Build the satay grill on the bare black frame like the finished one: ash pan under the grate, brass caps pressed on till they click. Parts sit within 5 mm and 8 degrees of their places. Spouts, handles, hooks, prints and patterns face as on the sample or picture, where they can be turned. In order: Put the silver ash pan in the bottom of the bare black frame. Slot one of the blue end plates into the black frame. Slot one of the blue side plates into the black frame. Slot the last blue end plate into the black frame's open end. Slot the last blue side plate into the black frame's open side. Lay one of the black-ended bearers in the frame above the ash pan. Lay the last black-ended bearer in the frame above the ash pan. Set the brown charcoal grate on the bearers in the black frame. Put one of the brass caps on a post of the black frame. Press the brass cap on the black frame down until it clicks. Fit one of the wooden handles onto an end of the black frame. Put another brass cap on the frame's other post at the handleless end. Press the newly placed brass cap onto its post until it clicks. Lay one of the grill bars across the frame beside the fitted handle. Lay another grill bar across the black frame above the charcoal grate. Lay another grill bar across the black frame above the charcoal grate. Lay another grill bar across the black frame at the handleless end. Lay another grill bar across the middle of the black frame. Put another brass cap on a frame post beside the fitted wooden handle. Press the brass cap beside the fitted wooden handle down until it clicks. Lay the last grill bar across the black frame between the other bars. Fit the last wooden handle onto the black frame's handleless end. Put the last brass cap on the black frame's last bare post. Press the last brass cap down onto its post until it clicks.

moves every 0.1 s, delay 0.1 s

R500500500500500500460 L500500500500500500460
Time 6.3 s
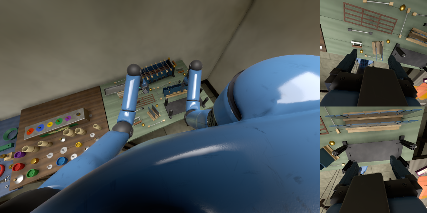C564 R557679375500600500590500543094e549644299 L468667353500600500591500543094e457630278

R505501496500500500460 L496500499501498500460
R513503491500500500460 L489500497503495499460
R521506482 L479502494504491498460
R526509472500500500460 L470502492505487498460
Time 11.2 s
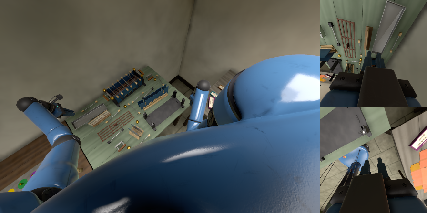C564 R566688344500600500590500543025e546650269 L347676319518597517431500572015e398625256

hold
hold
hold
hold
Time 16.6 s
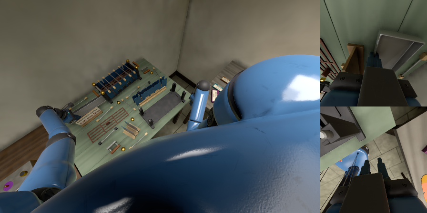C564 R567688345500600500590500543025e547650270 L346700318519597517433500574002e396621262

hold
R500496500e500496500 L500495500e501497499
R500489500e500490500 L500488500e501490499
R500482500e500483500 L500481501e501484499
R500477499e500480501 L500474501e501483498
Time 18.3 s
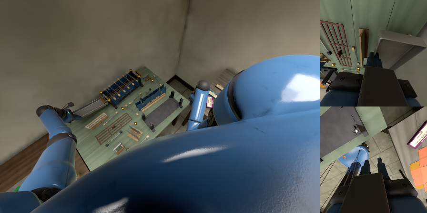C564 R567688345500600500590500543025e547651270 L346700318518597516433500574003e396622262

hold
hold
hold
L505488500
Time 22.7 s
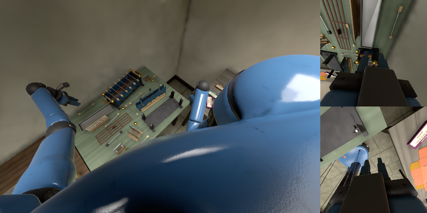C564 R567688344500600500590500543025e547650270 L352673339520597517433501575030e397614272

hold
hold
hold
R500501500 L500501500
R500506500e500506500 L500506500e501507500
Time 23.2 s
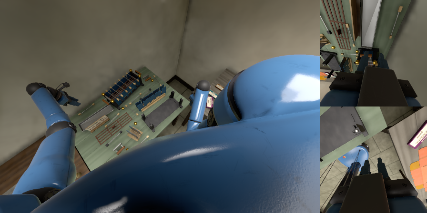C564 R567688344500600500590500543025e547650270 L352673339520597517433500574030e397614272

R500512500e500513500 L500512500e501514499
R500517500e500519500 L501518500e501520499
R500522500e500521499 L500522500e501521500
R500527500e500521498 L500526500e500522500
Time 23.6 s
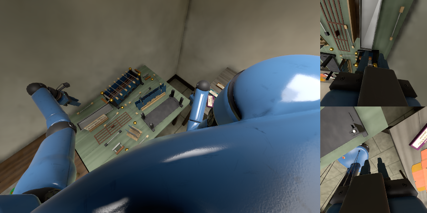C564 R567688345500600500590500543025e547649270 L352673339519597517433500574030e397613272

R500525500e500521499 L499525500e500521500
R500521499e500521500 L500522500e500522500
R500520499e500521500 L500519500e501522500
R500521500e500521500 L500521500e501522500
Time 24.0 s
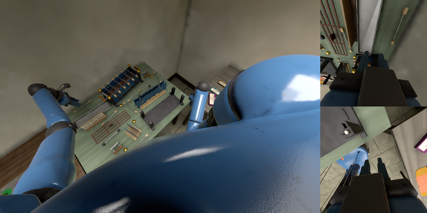C564 R567689344500600500590500543025e547649270 L352674339520597517433500575030e397613272

R500521500e500521500 L500521500e501522500
R500520500e500521500 L500520500e501522500
R500521500e500521500 L500520500e501522500
R500521500e500521500 L500521500e501522500
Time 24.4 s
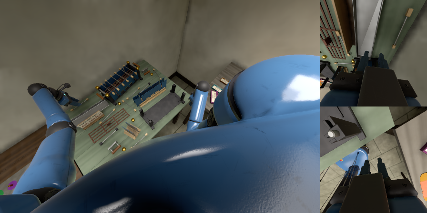C564 R567689344500600500590500543025e547649270 L352674339519597517433500574030e397613272

R500520500e500521500 L500521500e501522500
R501520500e500521500 L500520500e501522500
R501519500e500521500 L500519500e501522499
R500515500e500521501 L500515500e501522499
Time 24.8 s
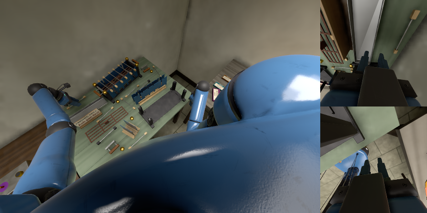C564 R567689345500600500590500543025e547649270 L352674339519597517433500574030e397613272

R500510500e500514501 L500510500e501516499
hold
hold
R500500499
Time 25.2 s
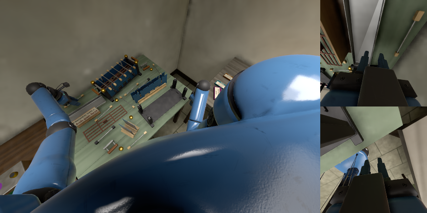C564 R567687345500600500590500543025e547650270 L352673339519597517433500574030e398615272

L500500499500500500500
hold
L500503500
L501512500
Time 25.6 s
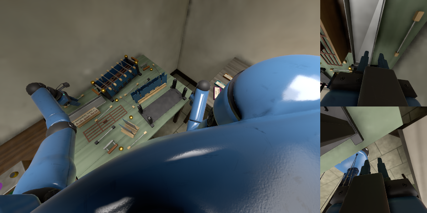C564 R567688344500600500590500543025e547650270 L352673339519597517433500574030e397615272

L502522500
L502528500
L501529501
L500524500
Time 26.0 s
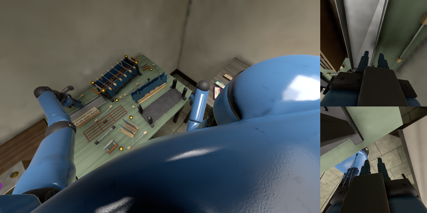C564 R567688344500600500590500543025e547650270 L353683339520597517433500574030e397614273

L500516500
L500508500
L500502500500500501500
hold
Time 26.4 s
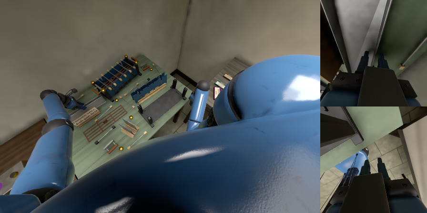C564 R567688344500600500590500543025e547650270 L353689339519597517433500574030e396611274

L500500499500500500470
hold
hold
hold
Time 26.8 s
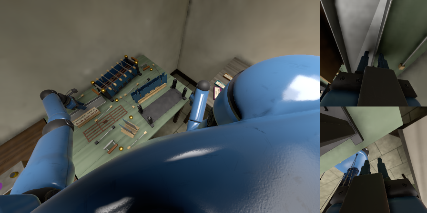C564 R567688344500600500590500543025e547650270 L353689339519597517433500574030e396611274

hold
hold
hold
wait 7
L498491498
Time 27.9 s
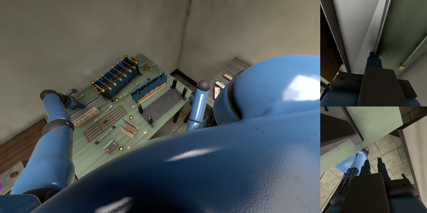C564 R567688344500600500590500543025e547650270 L353689339519597517433500574002e396611274

L494482495
L486479489
L479479483
L477478479
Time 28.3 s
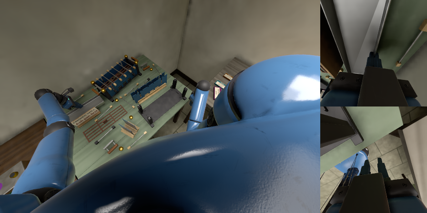C564 R567688344500600500590500543025e547650270 L350683336519597517433500574002e396613272

L478475480
L486468485
L494460490
L500459493
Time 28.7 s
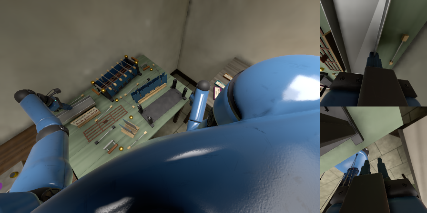C564 R567688344500600500590500543025e547650270 L341672328519597517433500574002e392613268

L502462496
L502471497
L501480498
L500490499
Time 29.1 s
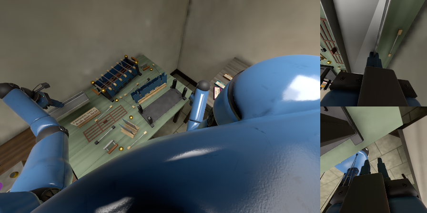C564 R567688344500600500590500543025e547650270 L341656326519597517433500574002e391613267

hold
hold
hold
L503488501501499501500
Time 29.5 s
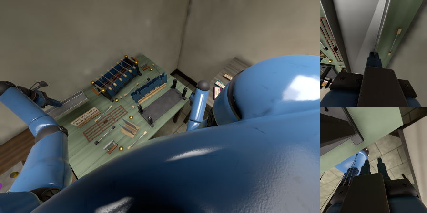C564 R567688344500600500590500543025e547650270 L341654326519597517433500574002e391613267

L507477503502499502500
L517472510505498505500
L528473518509497507500
L538479523510497508500
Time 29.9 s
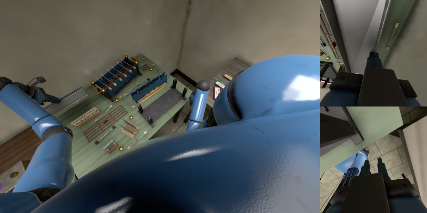C564 R567688344500600500590500543025e547650270 L346645329512596524431491572002e394616267

L543486524510497507500
L546492524510497504500
L546494522508498502500
L547495520506499500500
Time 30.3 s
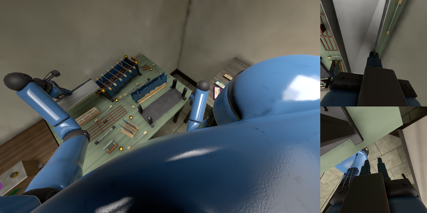C564 R567688344500600500590500543025e547650270 L365640340502592539429474566002e407626266

L548495519505499499500
L549495518505500498500
L550495516504500497500
L550495514502500497500
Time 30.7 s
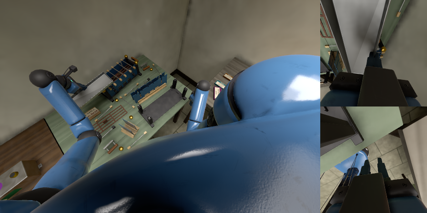C564 R567688344500600500590500543025e547650270 L386638348502589546428469563002e419632267

L550495513502501497500
L551495512502501496500
L551496510501501496500
L552495509501501496500
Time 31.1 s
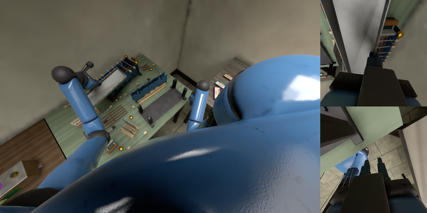C564 R567688344500600500590500543025e547650270 L409636354507587548427471562002e428634268

L552495508501501496500
L552496506501501496500
L552496505500502496500
L552497503500502496500
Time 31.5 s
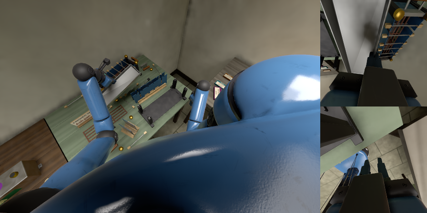C564 R567688344500600500590500543025e547650270 L432635358512586549426474563002e437636269

L553497502500502496500
L553498501499502496500
L552498499498502496500
L552500497497502496500
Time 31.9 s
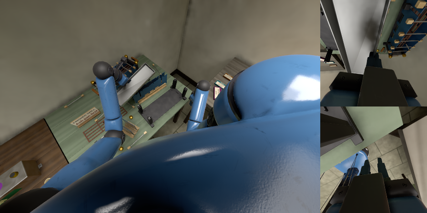C564 R567688344500600500590500543025e547650270 L456634359518586548427479565002e446636270

L552502496496503497500
L552503494494504498500
L551505493491504499500
L550509491489503501500
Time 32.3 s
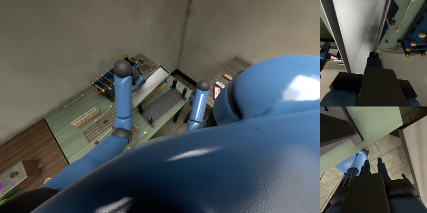C564 R567688344500600500590500543025e547650270 L479636357522589540429487569002e455634272

L548514489487503502500
L541522489487503503500
L532531491488503503500
L518536494493502501500
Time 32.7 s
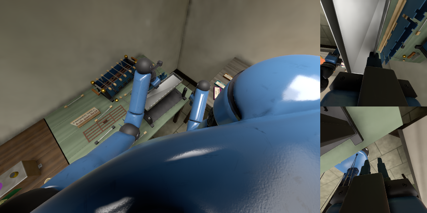C564 R567688344500600500590500543025e547650270 L498644353519596521433497574002e465630275

L505535498
L499527499
L498516499500500500500
L499508499
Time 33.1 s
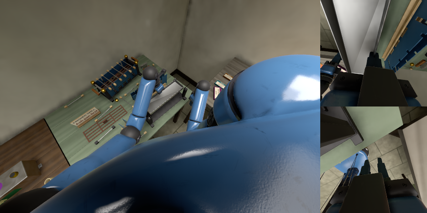C564 R567688344500600500590500543025e547650270 L502658352519597517433500575002e466632272

hold
hold
hold
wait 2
L500509500
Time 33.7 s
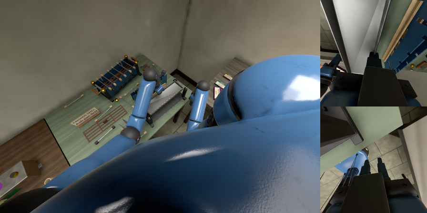C564 R567688344500600500590500543025e547650270 L501660352519597517433500575002e466633272

L500520499
L499529499
L499533499
L499531499
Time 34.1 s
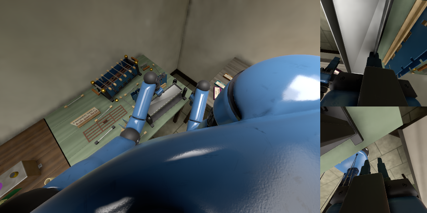C564 R567688344500600500590500543025e547650270 L501668352519597517434500575002e465634269

L499524499
L500518499
L500513499
L500509499
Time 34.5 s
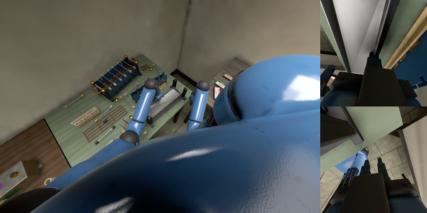C564 R567688344500600500590500543025e547650270 L501680352519597517433500575002e464636267

L500506500
L500503500
hold
hold
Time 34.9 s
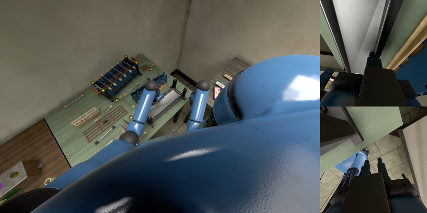C564 R567688344500600500590500543025e547650270 L501683352519597517433500575002e464636267

L500499499500500500512
hold
hold
L500500500
hold
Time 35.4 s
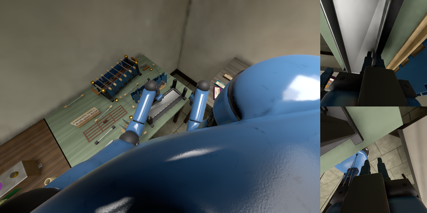C564 R567688344500600500590500543025e547650270 L501683351519597517433500575014e464636266

hold
hold
R500498500 L500498500
R500494500e500494500 L500494499e500494500
R500488500e500487500 L500487499e500487499
